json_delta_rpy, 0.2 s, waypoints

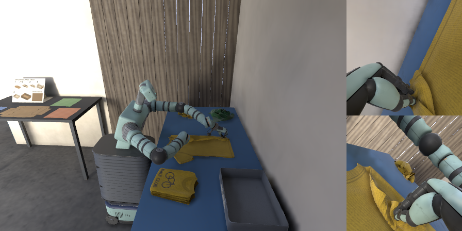R 474 -26 29, 1 44 -90, 2 90 44, 0, tips 11 34 104, 17 35 103, 3 40 106. L 792 45 26, 26 32 -91, -96 11 -24, 0, tips 14 -32 105, 18 -42 106, 4 -40 104. Base. Camera 542 -1346 848, -10 90 -42, 99 10 -2

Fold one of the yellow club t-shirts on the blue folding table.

{"right": {"position": {"x": -0.1, "y": -0.7, "z": -0.6}, "rotation": {"roll": -0.1, "pitch": 0.0, "yaw": 0.0}, "thumb": {"thumb_x": 6.7, "thumb_y": 36.1, "thumb_z": -22.8}, "index": {"index_x": -2.4, "index_y": -18.8, "index_z": -12.3}, "middle": {"middle_x": 2.4, "middle_y": -15.2, "middle_z": -9.4}}, "left": {"position": {"x": 0.6, "y": -1.3, "z": -1.4}, "thumb": {"thumb_x": 4.4, "thumb_y": -38.1, "thumb_z": -22.7}, "index": {"index_x": -4.4, "index_y": 26.6, "index_z": -15.9}, "middle": {"middle_x": 0.0, "middle_y": 11.2, "middle_z": -7.2}}, "base": {"forward": 0.1, "left": 0.0, "turn_left": 0.0}}
